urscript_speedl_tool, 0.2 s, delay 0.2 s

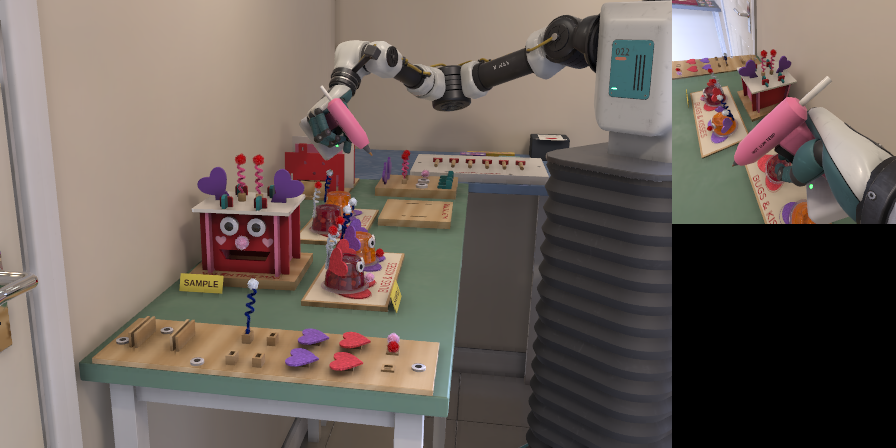R 3 245 1483, 24 91 -34, -86 3 -51, 0, tips 7 21 123, 19 33 103, 6 37 103, -8 25 75, -17 26 84. Base. Camera 434, 0 27 96, 100 0 0

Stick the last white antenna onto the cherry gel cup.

speedl(in_tool([-0.225, 0.121, 0.067, -0.11, -0.04, 0.56]), a=5)
rq_move(255)
set_thumb([0.008, 0.000, 0.003])
set_index([0.000, 0.000, 0.000])
set_middle([0.000, 0.000, 0.000])
set_ring([0.000, 0.000, 0.000])
set_little([0.000, 0.000, 0.000])
set_base([0.000, 0.000, 0.00])
